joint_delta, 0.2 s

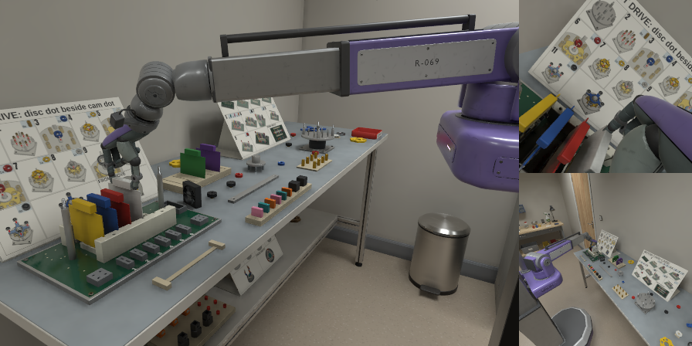R joints -24 84 210 -25 -57 44, 785 268 131, -3 -2 -100, 98 -20 -2, 27, tips 16 13 122, 16 79 123, 7 33 70, -8 29 64, -17 31 56. Torso joints 704. Base. Camera 284 866 394, 30 -90 -32, -95 -32 2

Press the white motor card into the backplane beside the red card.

R501490501498509505485t501514497i501484499m500500501r500500500l501500501 B500500500
